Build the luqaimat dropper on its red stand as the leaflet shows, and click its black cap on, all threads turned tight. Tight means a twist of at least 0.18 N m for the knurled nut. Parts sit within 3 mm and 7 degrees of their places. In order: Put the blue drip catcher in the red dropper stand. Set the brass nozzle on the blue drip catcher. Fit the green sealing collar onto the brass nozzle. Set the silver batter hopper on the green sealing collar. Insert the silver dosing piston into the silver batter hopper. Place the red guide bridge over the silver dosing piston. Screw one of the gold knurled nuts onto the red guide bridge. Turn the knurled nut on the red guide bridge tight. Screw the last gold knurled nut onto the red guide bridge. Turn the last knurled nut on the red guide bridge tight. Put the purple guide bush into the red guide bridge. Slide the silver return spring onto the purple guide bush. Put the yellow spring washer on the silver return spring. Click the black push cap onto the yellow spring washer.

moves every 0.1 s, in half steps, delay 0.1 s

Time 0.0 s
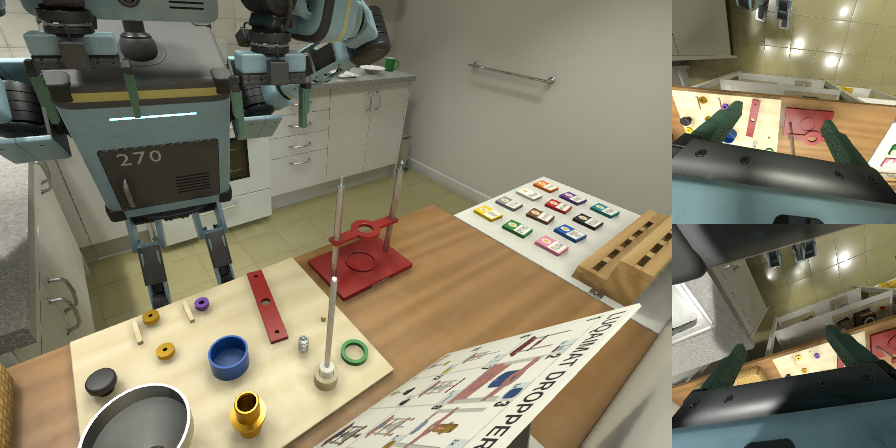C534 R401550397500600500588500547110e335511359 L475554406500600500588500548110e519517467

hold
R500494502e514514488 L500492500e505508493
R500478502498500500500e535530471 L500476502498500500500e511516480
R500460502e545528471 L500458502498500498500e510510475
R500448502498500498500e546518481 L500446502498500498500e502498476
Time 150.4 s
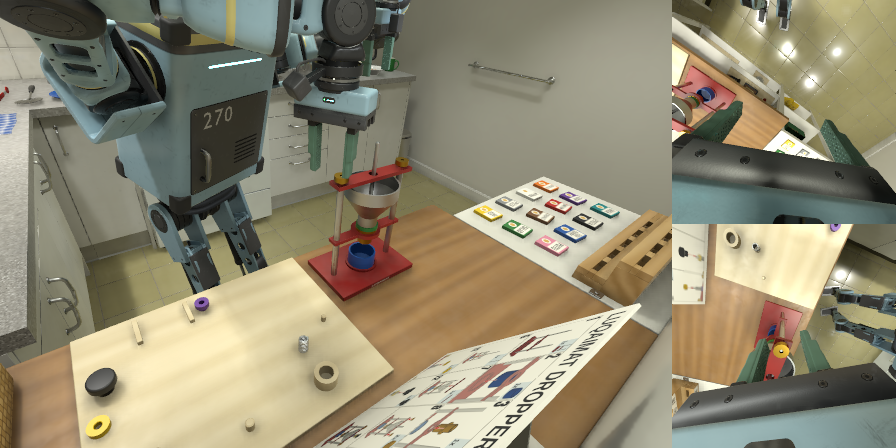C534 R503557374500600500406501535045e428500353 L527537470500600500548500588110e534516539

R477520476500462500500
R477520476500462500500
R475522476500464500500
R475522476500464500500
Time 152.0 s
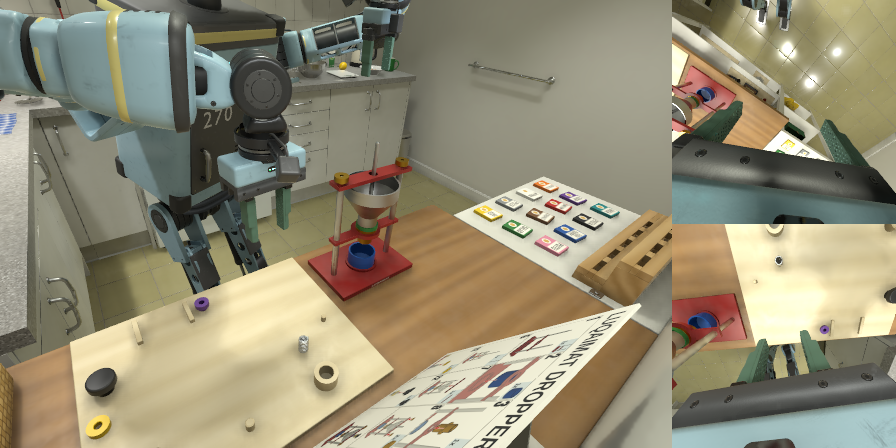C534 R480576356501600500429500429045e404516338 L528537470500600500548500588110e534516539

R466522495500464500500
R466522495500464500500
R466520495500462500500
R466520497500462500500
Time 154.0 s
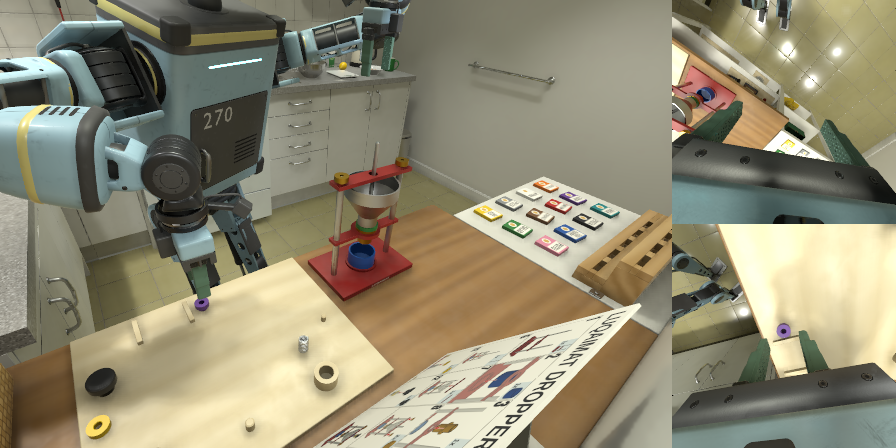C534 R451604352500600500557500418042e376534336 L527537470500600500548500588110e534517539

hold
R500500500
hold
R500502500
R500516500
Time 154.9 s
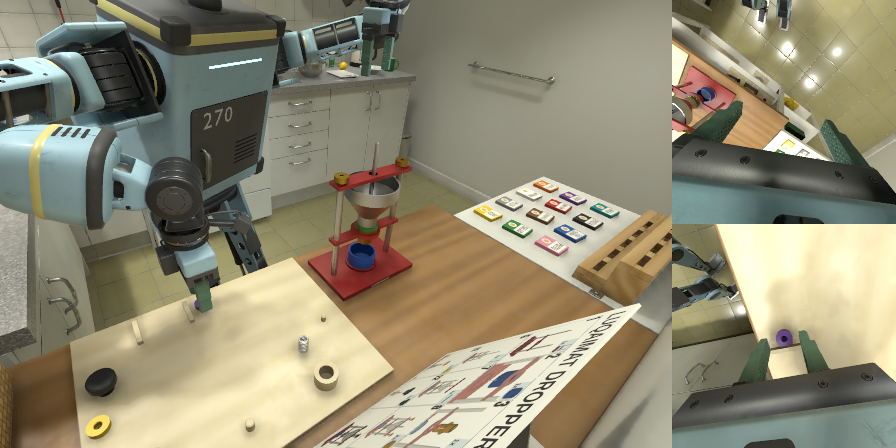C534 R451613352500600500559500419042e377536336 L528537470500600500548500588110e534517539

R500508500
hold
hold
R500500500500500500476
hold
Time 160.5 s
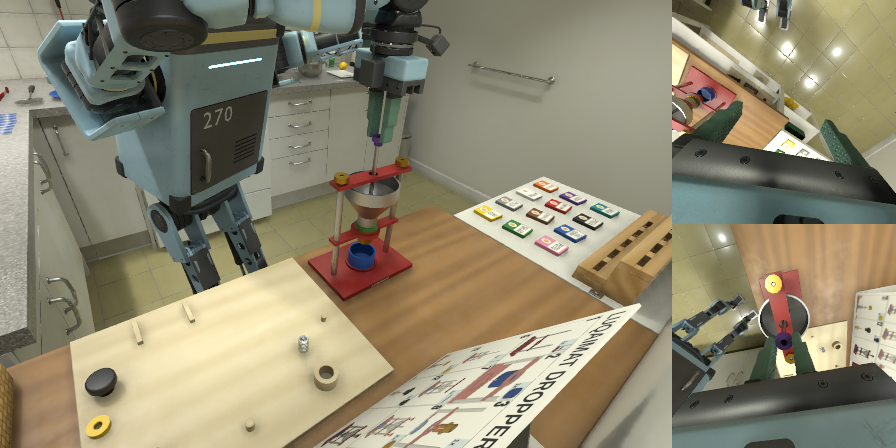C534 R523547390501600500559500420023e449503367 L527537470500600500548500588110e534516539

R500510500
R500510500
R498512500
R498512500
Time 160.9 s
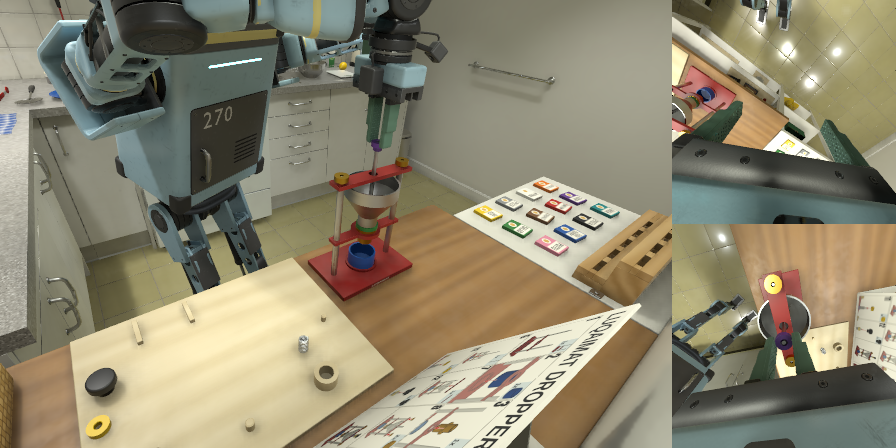C534 R523550390501600500559500420023e449504366 L528537470500600500548500588110e534516539

R500510500
R500512500
R500512500
R500512500
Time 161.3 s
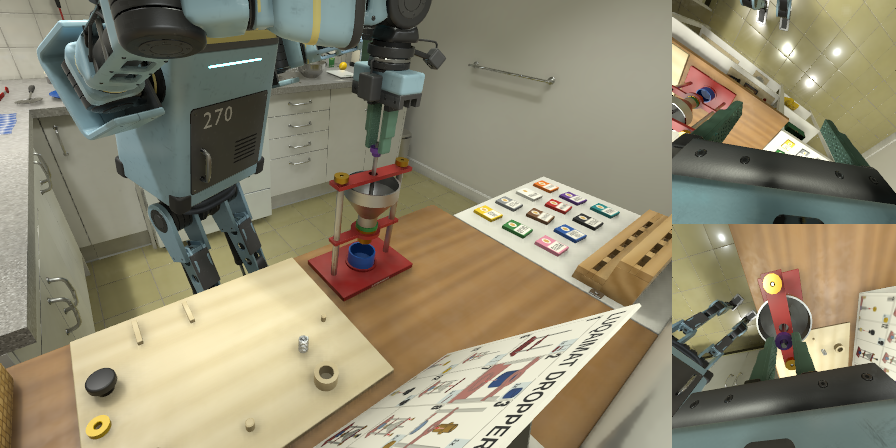C534 R523552390501600500559500420023e449505365 L528537470500600500548500588110e534516539

R500510500
R500510500
R500510500
R500512500
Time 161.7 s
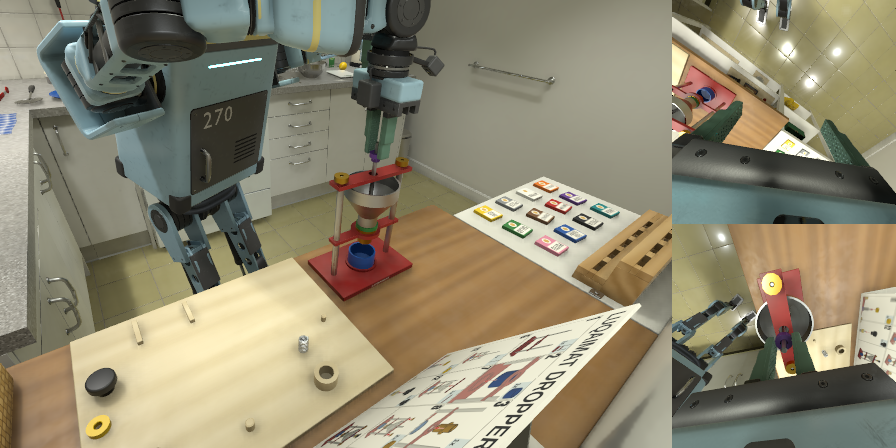C534 R523555390501600500559500420023e449506365 L528537470500600500548500588110e534516539

R500512500
R500512500
R500512500
R500512500
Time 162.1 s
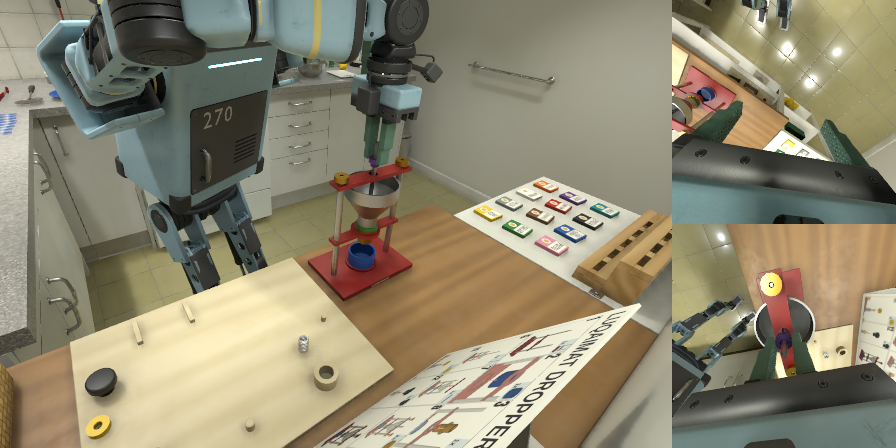C534 R523557390501600500559500420023e449507364 L528537470500600500548500588110e534516539

R500510500
R498510500
R498512500
R500512500
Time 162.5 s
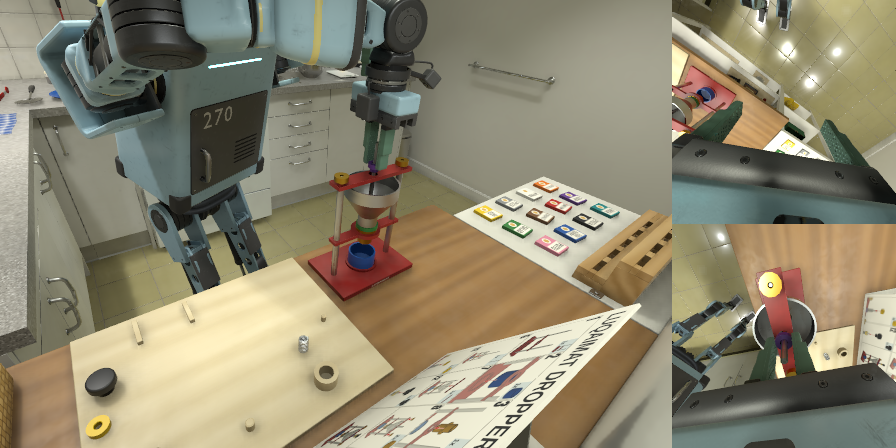C534 R523560390501600500559500419023e449508364 L528537470500600500548500588110e534516539

R500510502
R500510502
R500508500
hold
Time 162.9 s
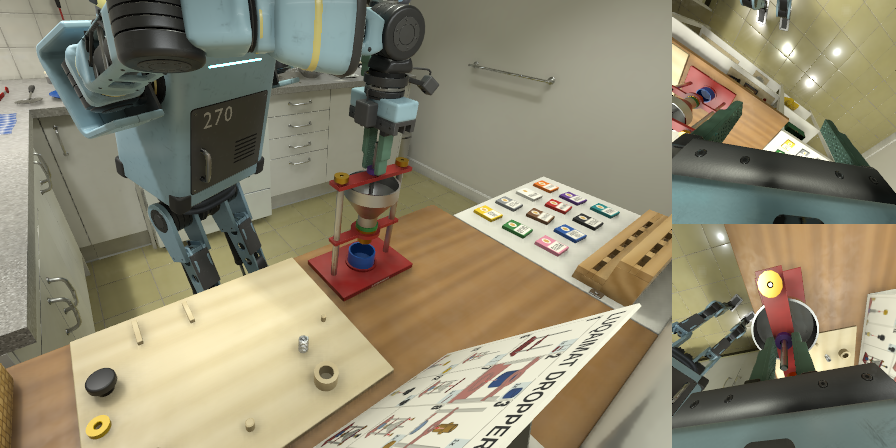C534 R523562390501600500559500420023e450509363 L528537470500600500548500588110e534516539

R500502500
hold
hold
R500502500500500500520
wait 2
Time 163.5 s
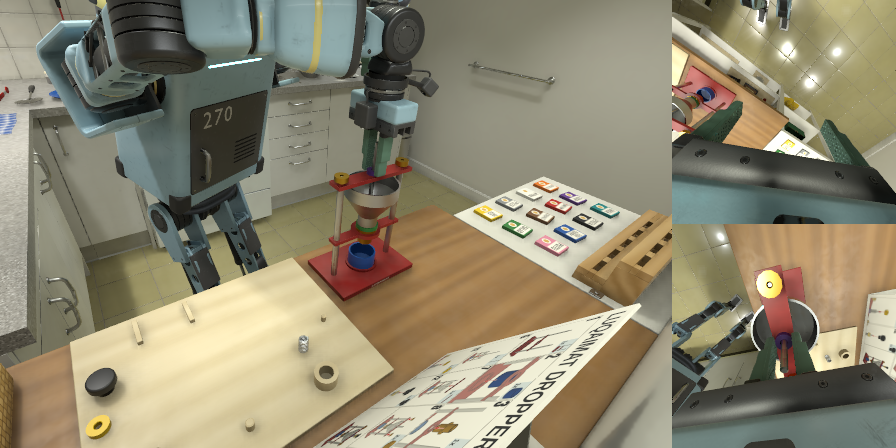C534 R523562390501600500559500419023e450510363 L527537470500600500548500588110e534516539

hold
R500492500
R500470500
R502446500
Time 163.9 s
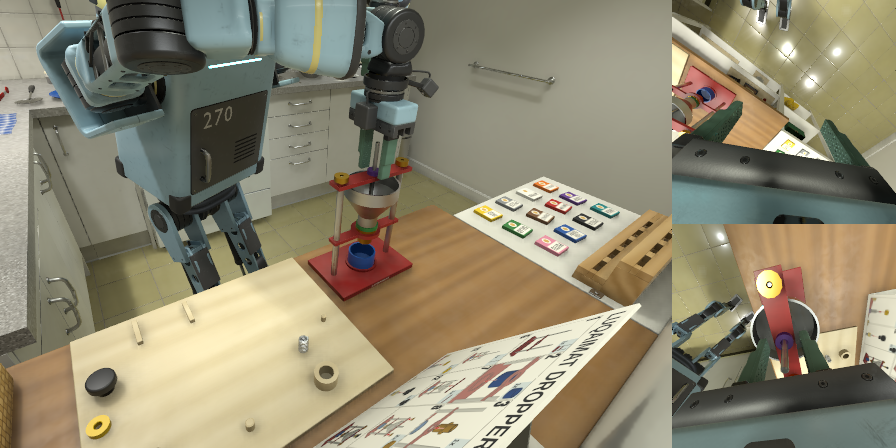C534 R523562390501600500559500419043e450510363 L528537470500600500548500588110e534516539

R502426500
R501422496
R496438487
R488466476
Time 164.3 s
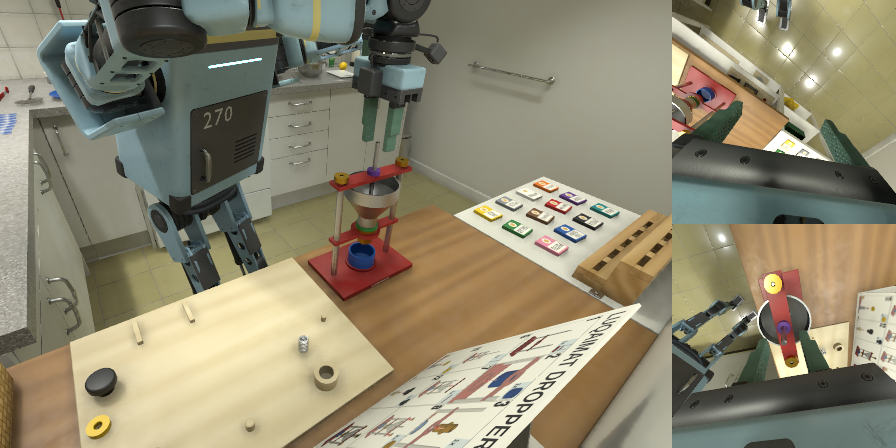C534 R523548390501600500559500420043e449504366 L528537470500600500548500588110e534516539

R481498456e475492480
R473522441500500500497e469506465
R465538428e457520451
R462546421e455522450
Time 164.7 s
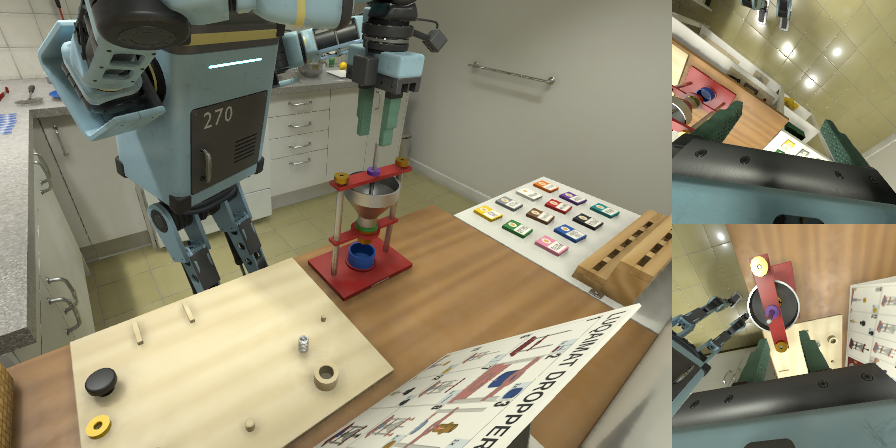C534 R519546381501600500559500420043e444503362 L528537470500600500548500588110e534516539

R460550419e453526452
R460548419
R460546417
R462548419500500502496
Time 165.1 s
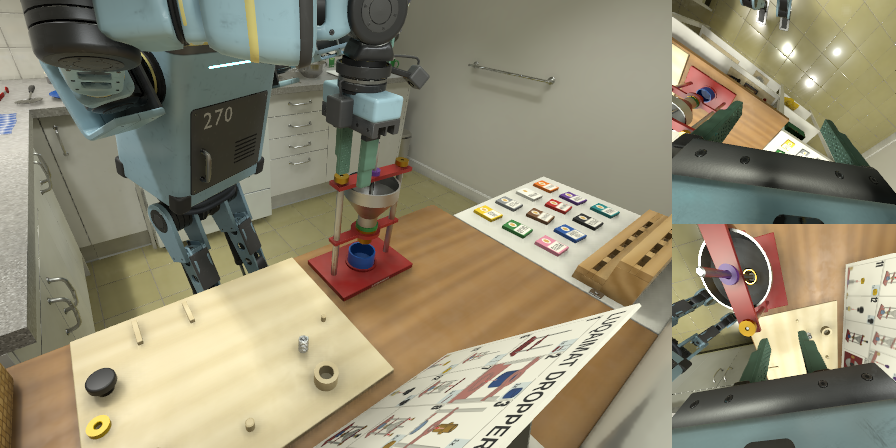C534 R512555366501600500559500420040e434509351 L528537470500600500548500588110e534517539

R462552421
R463556423500500500500
R468566432
R473576443
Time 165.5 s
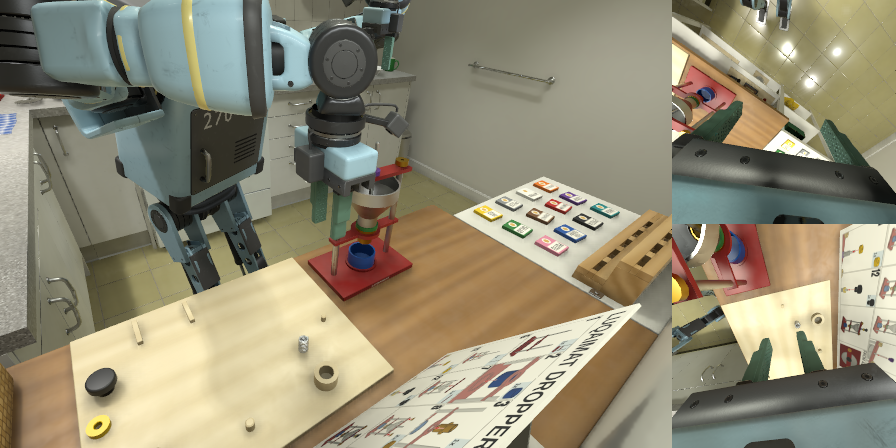C534 R503567346500600501559500419036e425516344 L528537470500600500548500588110e534516539

R479586456e480534485
R483592467e488534488
R489594482e495536491
R493590491
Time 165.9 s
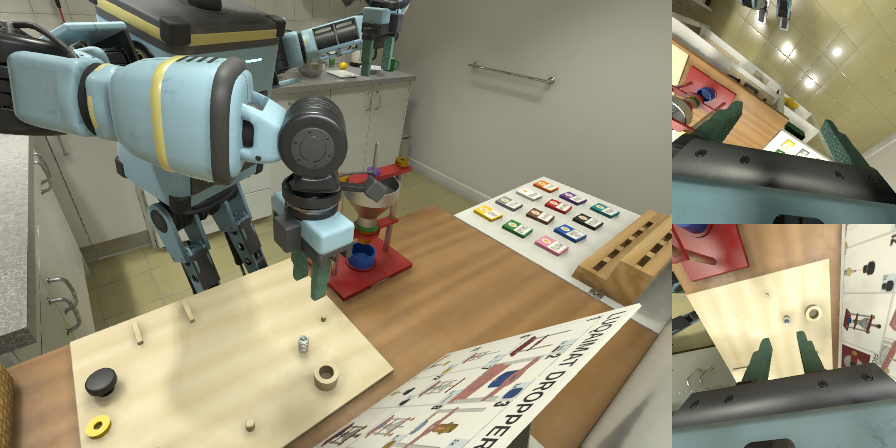C534 R498586335501600501559500419036e421524340 L528537470500600500548500588110e534517539

R498572498
R500552500
R500524500
R500506500
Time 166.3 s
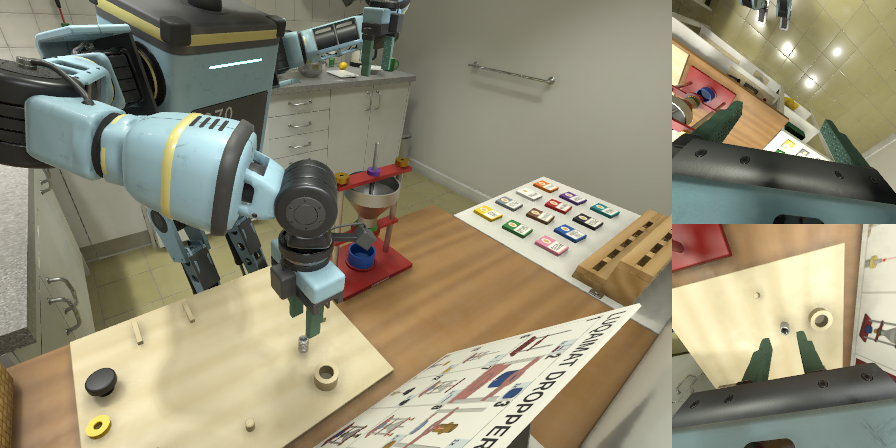C534 R497602334500600500559500419036e421531339 L528537470500600500548500588110e534517539

hold
hold
R500522500
R500542500
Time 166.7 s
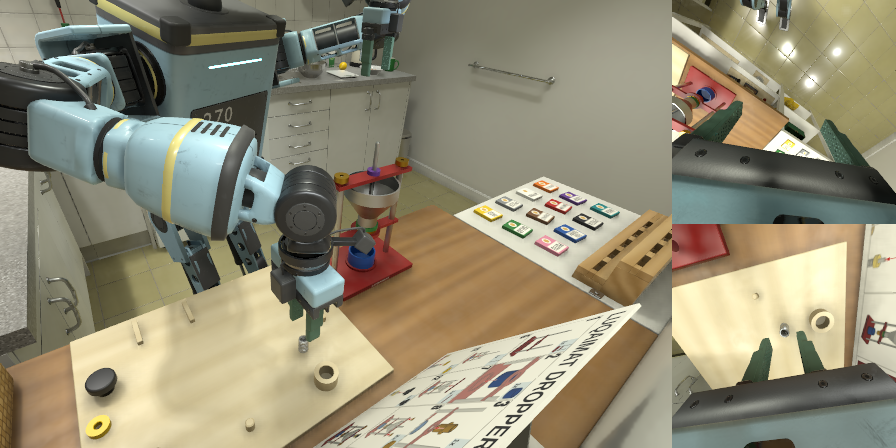C534 R497603334501600500559500419036e421531339 L527537470500600500548500588110e534517539

R498550500
R500540498
R500526500
R500510500
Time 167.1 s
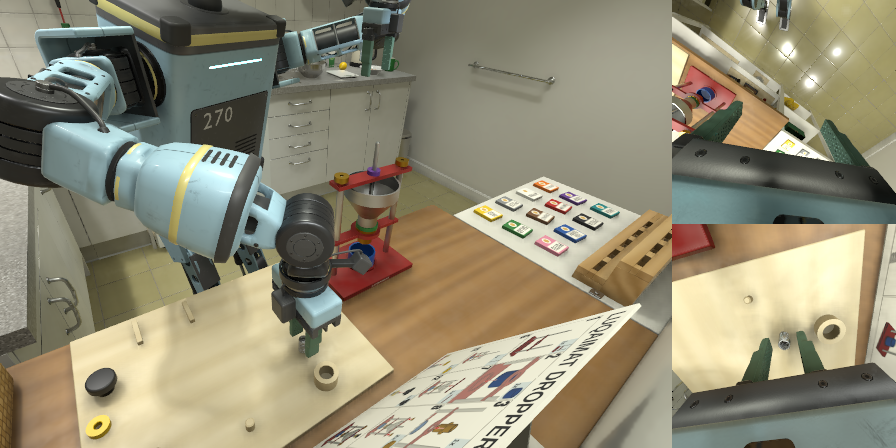C534 R497613334500600500559500419036e423536339 L528537470500600500548500588110e534517539

hold
hold
R500500500500500500474
hold
hold
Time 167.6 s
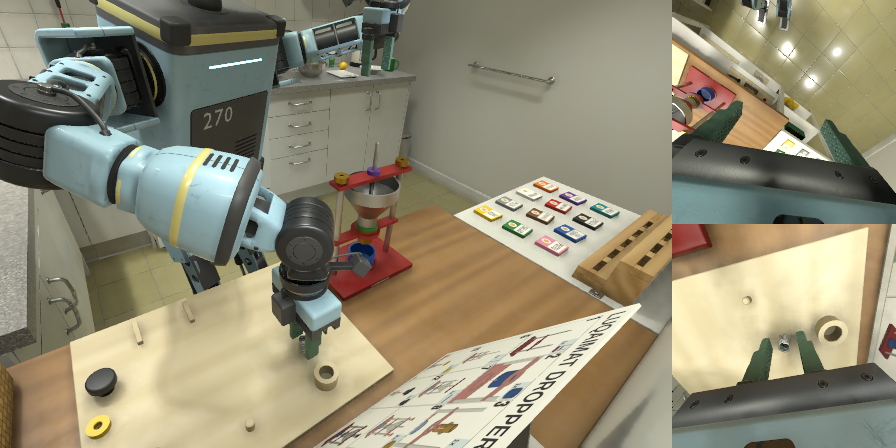C534 R497613334501600500559500419035e423536339 L527537470500600500548500588110e534517539

hold
hold
hold
R500500500500500500493
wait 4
R500474500
R502444502
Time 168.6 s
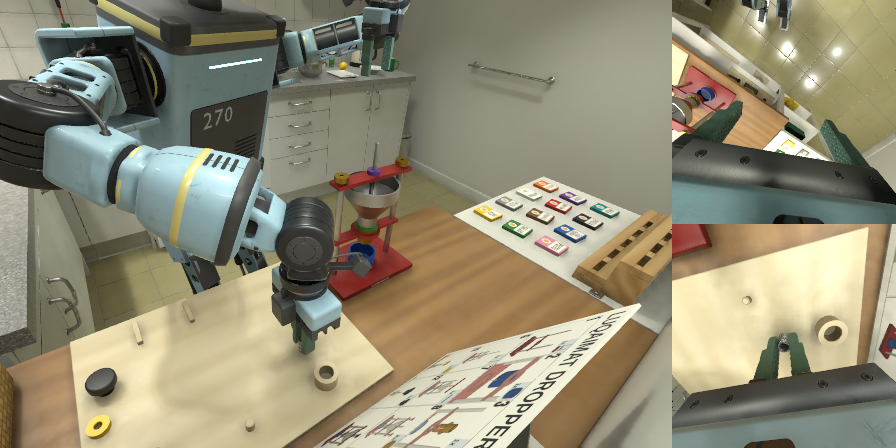C534 R497613334500600500559500419016e423536339 L528537470500600500548500588110e534517539

R504420511e494460501
R509412520e499454506
R517410535
R523416548
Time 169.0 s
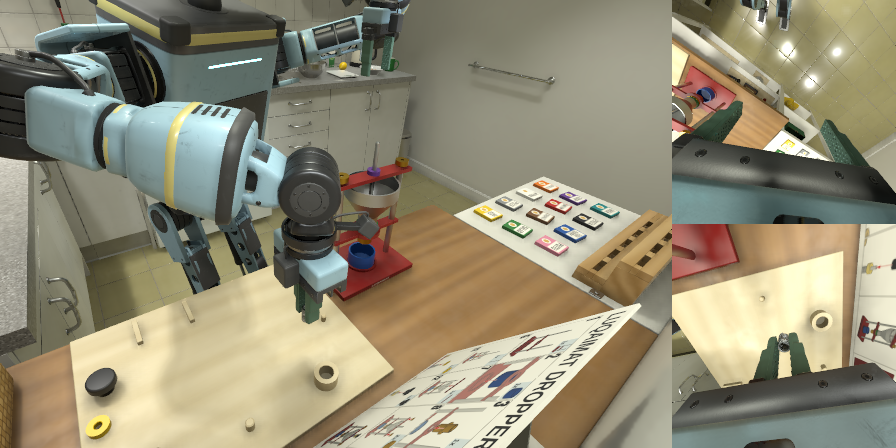C534 R499595337501600500559500419016e422529340 L527537470500600500548500588110e534516539

R525424559
R529424563
R529424563
R528426565
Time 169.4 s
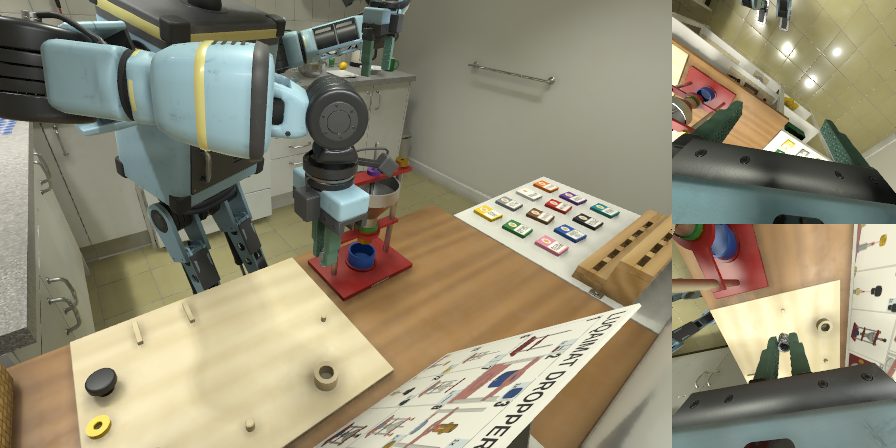C534 R504578350501600500559500419016e426521343 L528537470500600500548500588110e534516539

R530428565
R530428565e533460532
R529426563e535456536
R529426563
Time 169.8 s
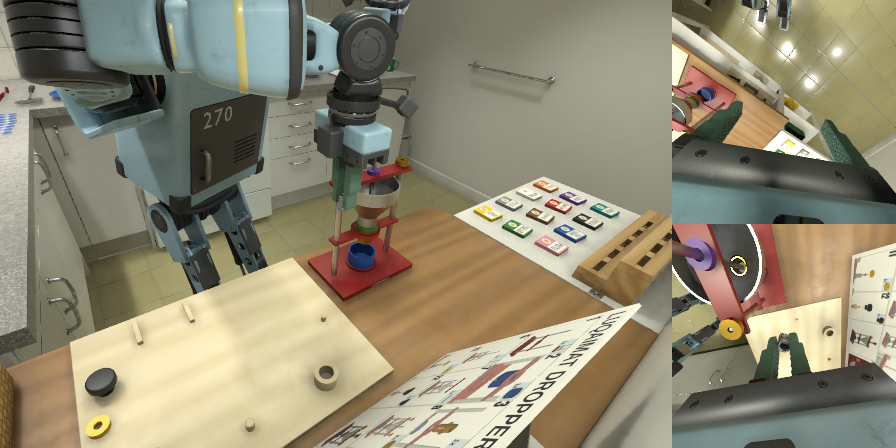C534 R510562365500600500559500419016e433513349 L528537470500600500548500588110e534516539

R530426565
R529428563
R529436563
R525448559
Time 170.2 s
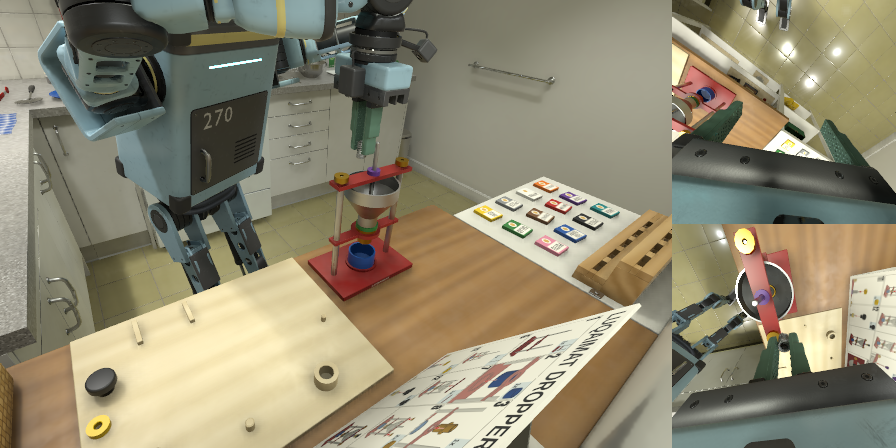C534 R516546379500600500559500419016e441504358 L527537470500600500548500588110e534516539

R521472548
R515496533
R508506515
hold
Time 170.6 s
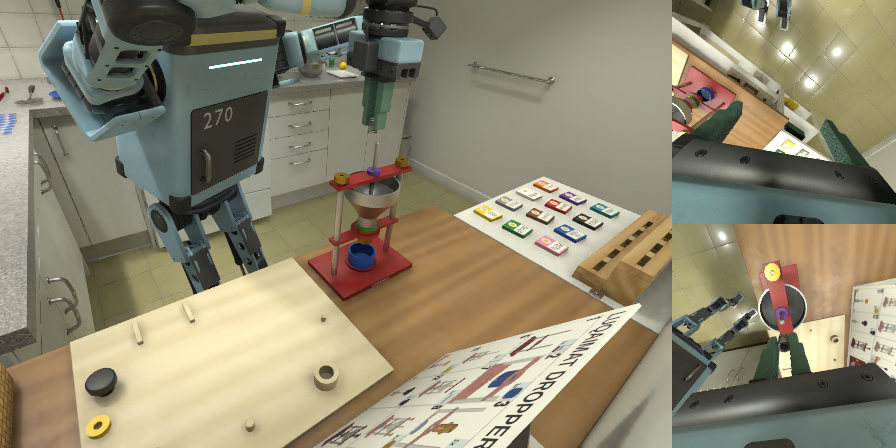C534 R520541388500600500559500420016e447501365 L528537470500600500548500588110e534517539

hold
hold
hold
R504502503
R508506503
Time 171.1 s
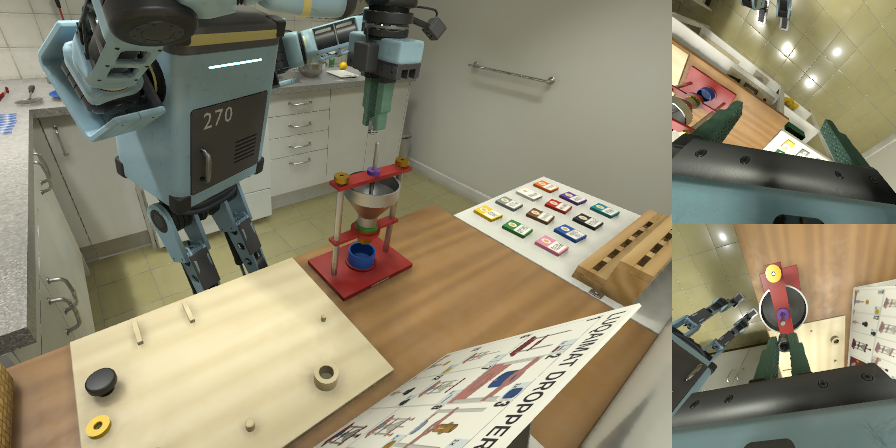C534 R520541388500600500559500420016e447501366 L527537470500600500548500588110e534517539

R509506506
R507506505
R507506505
R507506505
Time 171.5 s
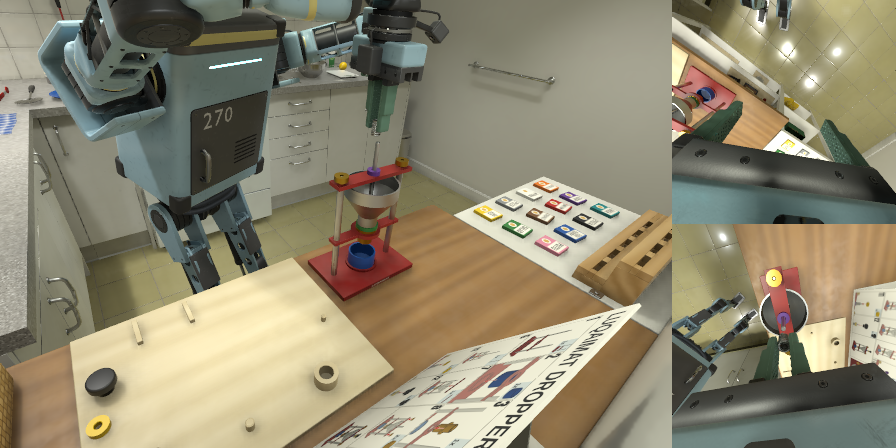C534 R521543390500600500559500420016e448502367 L528537470500600500548500588110e534517539

R508508503
R504510503
R502510500
R500510500
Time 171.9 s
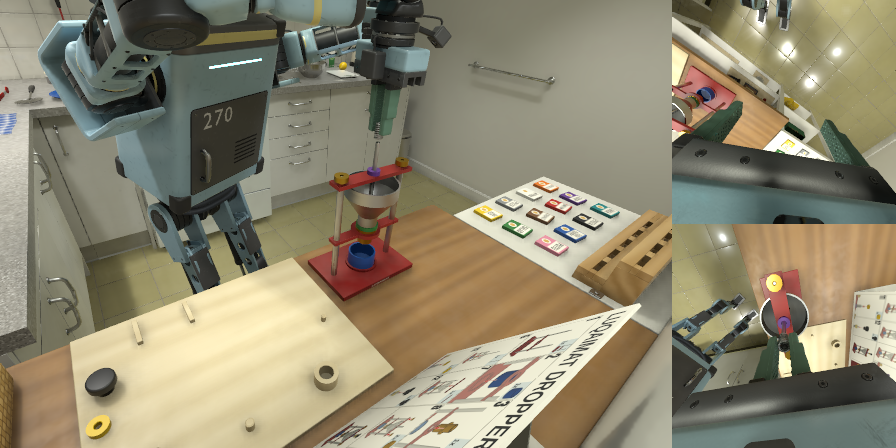C534 R523544390500600500559500420016e450503367 L528537470500600500548500588110e534517539

R500512500
R500512500
R500512500
R498512500
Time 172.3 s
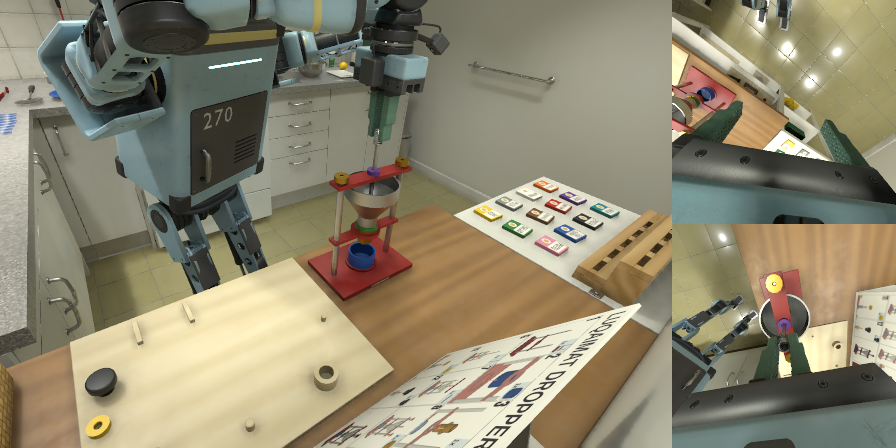C534 R523547390500600500559500420016e450504367 L527537470500600500548500588110e534517539

R498510500
R500510500e496498499
R500512500
R500512500
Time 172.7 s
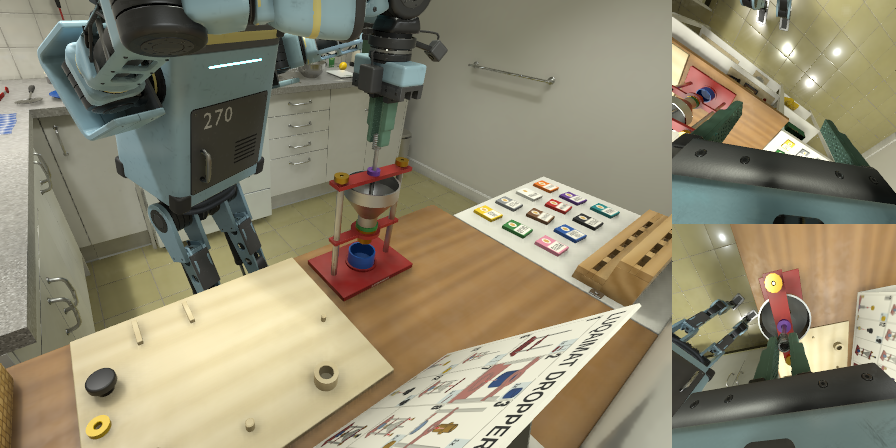C534 R523549390500600500559500419016e449504366 L527537470500600500548500588110e534516539

R500512500
R500510500
R500512500
R500512500
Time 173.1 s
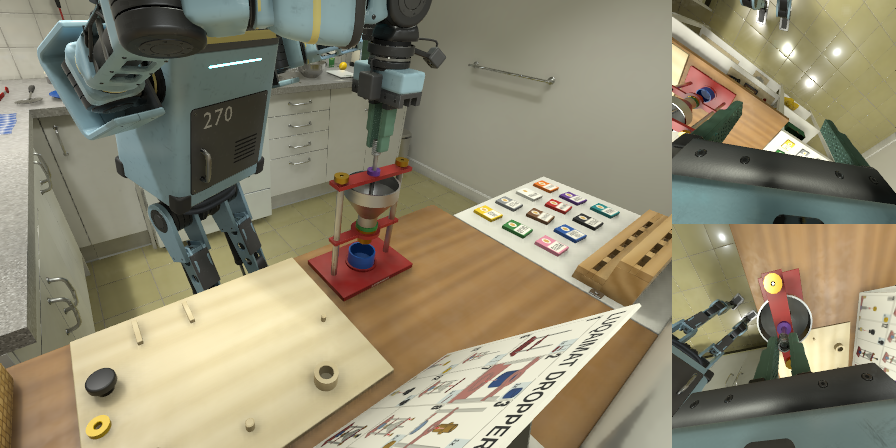C534 R523552390500600500559500420016e449505366 L528537470500600500548500588110e534516539

R500510500
R500510500
R500512500
R500512500
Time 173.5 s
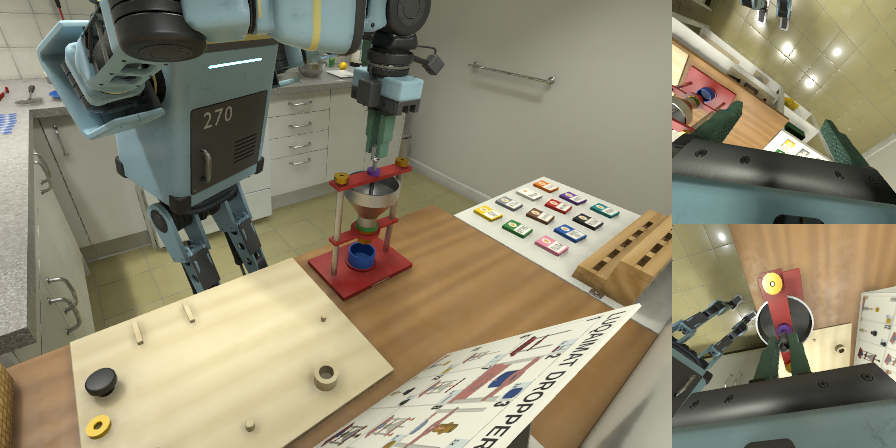C534 R523554390500600500559500420016e449506365 L528537470500600500548500588110e534516539

R498512500
R498512500
R500510500
R500508500
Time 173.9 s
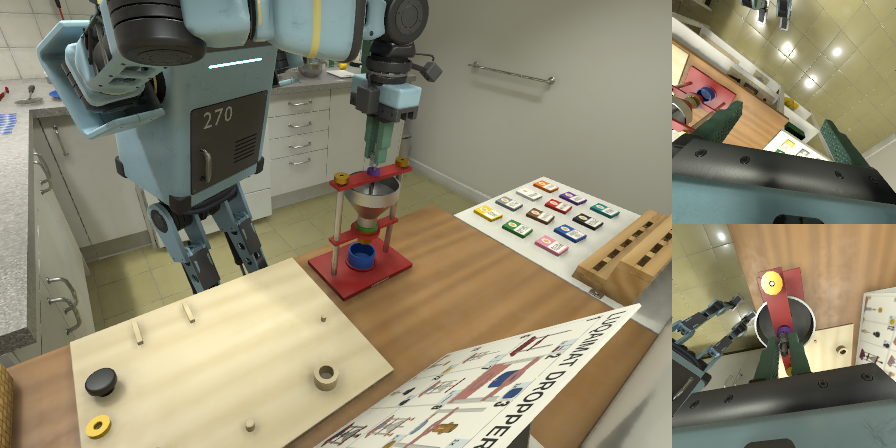C534 R522557390500600500559500420016e449507364 L528537470500600500548500588110e534516539

R500506500
hold
hold
R500500500
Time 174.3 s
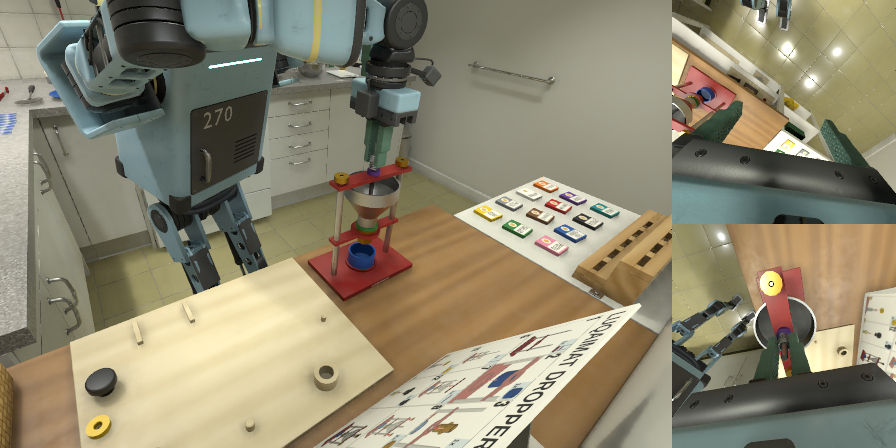C534 R523558390500600500559500419016e449508364 L527537470500600500548500588110e534516539

R500502500
R500504500
R500506500
R500500500
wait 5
R500500500500500500519
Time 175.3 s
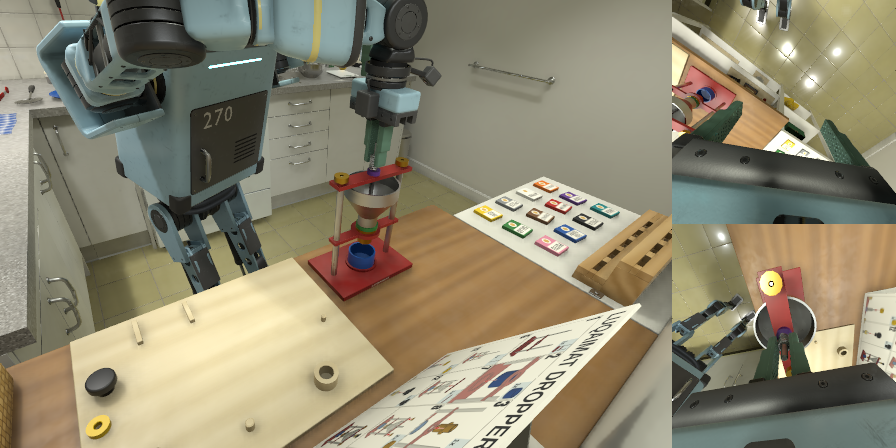C534 R523558390500600500559500420016e449508364 L527537470500600500548500588110e534516539

hold
hold
hold
R500492500
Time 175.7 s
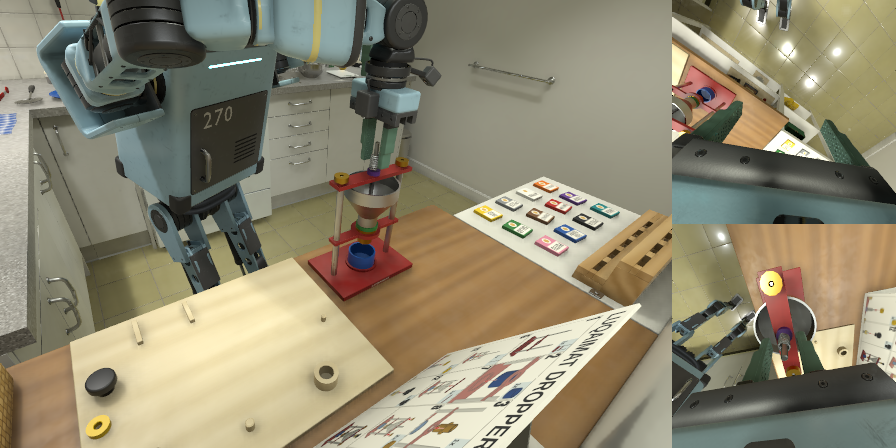C534 R523558390500600500559500420035e449508364 L528537470500600500548500588110e534516539

R502466500
R500442500
R496432497500498500500
R491440491500496500500
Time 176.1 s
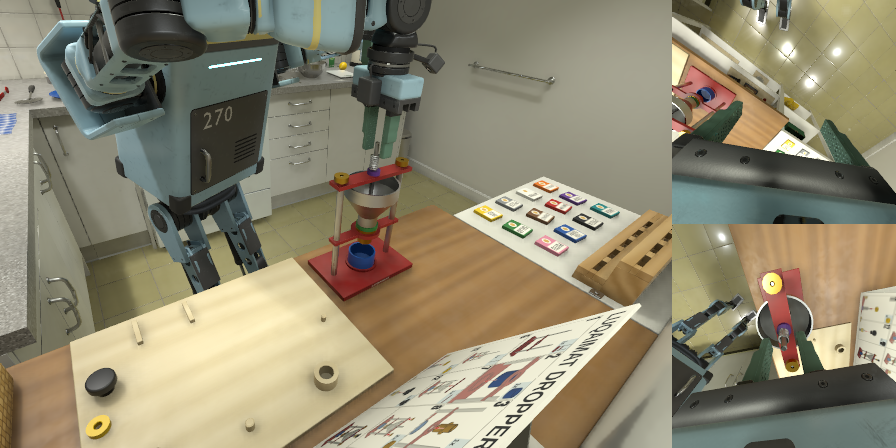C534 R523551390500600500559500420035e449505365 L528537470500600500548500588110e534516539

R477472476500494500500
R462502460500492500500
R446528445500490500500
R437540437500490500500
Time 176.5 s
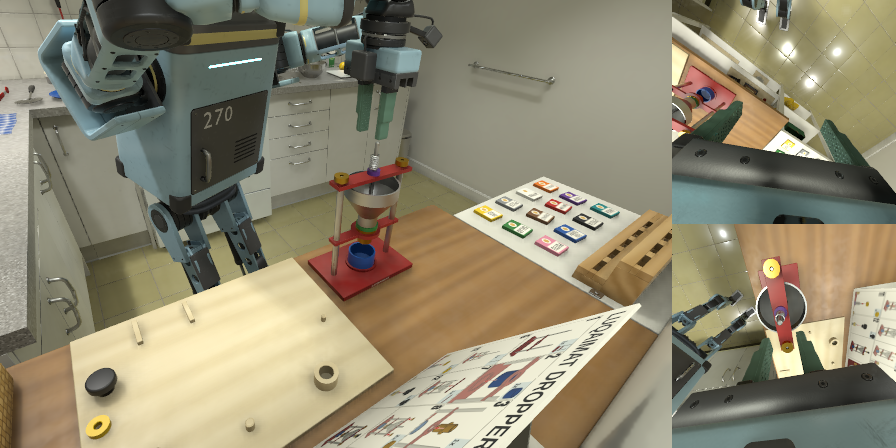C534 R518544385500600500563500422035e444503362 L528537470500600500548500588110e534516539

R431548435500490500500e428522440
R430548432500488500503e426522446
R430548432500488500500
R432548433500490500500
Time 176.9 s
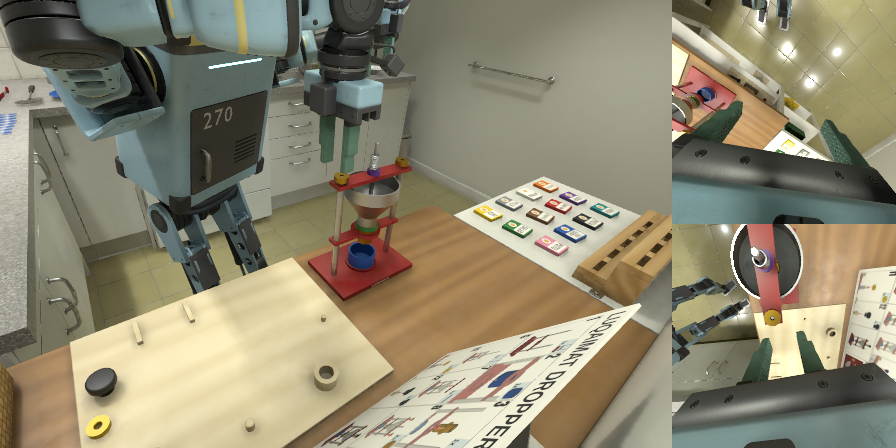C534 R504554371501600500569499428038e429508349 L528537470500600500548500588110e534517539

R432548433500490502500
R432546433500488502500
R430546432500488500500
R430548432500490500504e420530479
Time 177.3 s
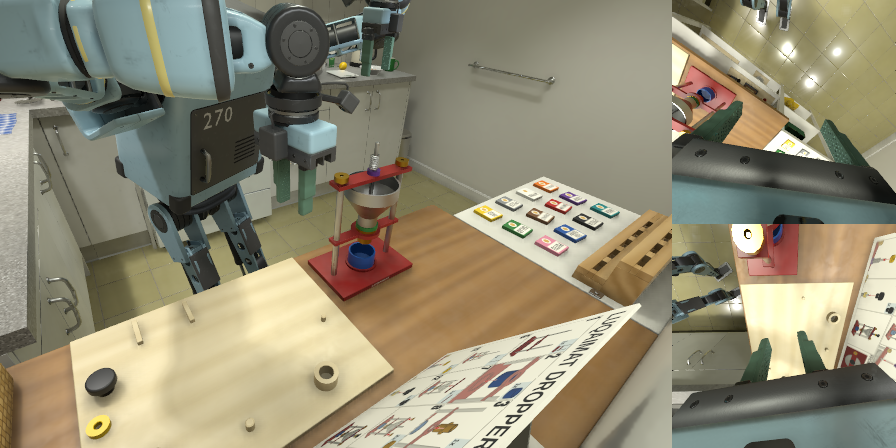C534 R489565355501600500575500434038e412516340 L528537470500600500548500588110e534517539

R432548433500490500500
R432546433500488500500
R430550432500488502500
R432546433500490502500
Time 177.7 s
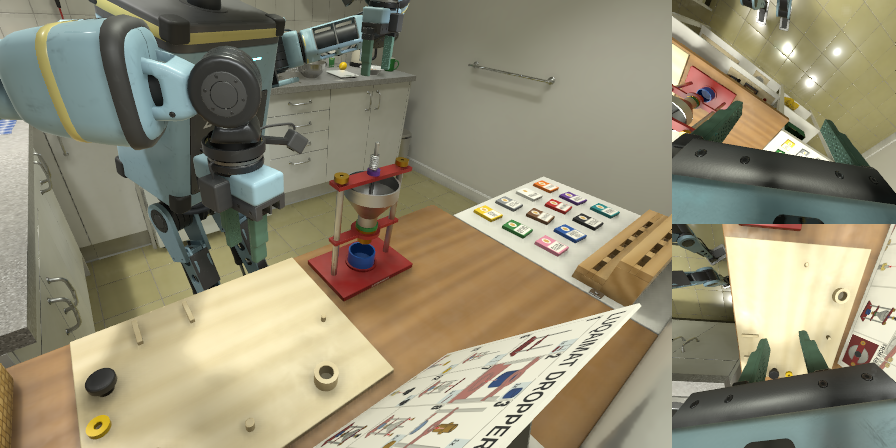C534 R474575340501600500580499440042e396523336 L527537470500600500548500588110e534516539

R432546433500490500500
R432548433500490500503
R432548433500490500500
R432548433498490500500
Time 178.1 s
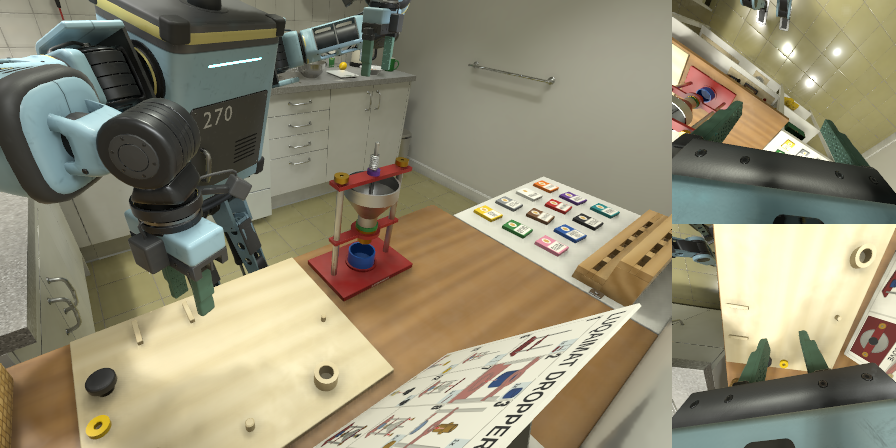C534 R461584327501600501584500446042e381531336 L528537470500600500548500588110e534516539

R432548433498490500500
R434550433500490502500
R437554437500490502500
R446556447500492500500
